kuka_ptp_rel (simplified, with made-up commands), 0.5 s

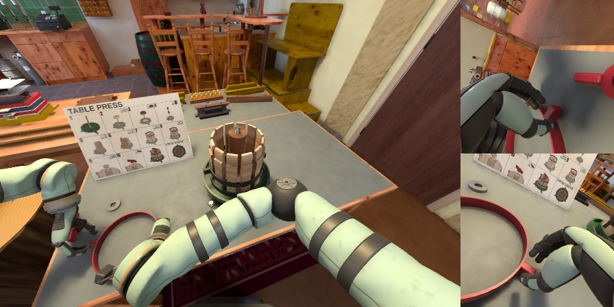R joints 88 -1 -84 102 70 -117 163, 331 193 36, -1 28 -96, 100 2 0, 27, tips 12 19 104, 20 58 106, 5 59 105. L joints 80 96 -96 105 -90 105 -21, 329 396 38, 0 -28 -96, 100 2 0, 26, tips 13 -20 104, 20 -58 105, 5 -59 105. Torso joints 161. Base. Head 0 32. Camera 194 -8 518, 70 0 -71, 0 -100 -1

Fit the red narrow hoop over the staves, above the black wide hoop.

R: PTP_REL {A1 -1.61, A2 -0.20, A3 -2.07, A4 -1.37, A5 -3.21, A6 2.60, A7 -0.96}
R: GRIP(11.4)
R: SET_thumb({thumb_x 0.2, thumb_y 3.5, thumb_z 0.0})
R: SET_index({index_x 0.0, index_y -8.2, index_z -0.9})
R: SET_middle({middle_x 0.0, middle_y -6.4, middle_z 0.1})
L: PTP_REL {A1 -2.20, A2 -1.98, A3 -0.36, A4 -1.75, A5 0.56, A6 -2.93, A7 0.33}
L: GRIP(11.9)
L: SET_thumb({thumb_x 0.1, thumb_y -4.2, thumb_z 0.0})
L: SET_index({index_x 0.0, index_y 4.0, index_z 0.3})
L: SET_middle({middle_x 0.0, middle_y 5.2, middle_z 0.1})
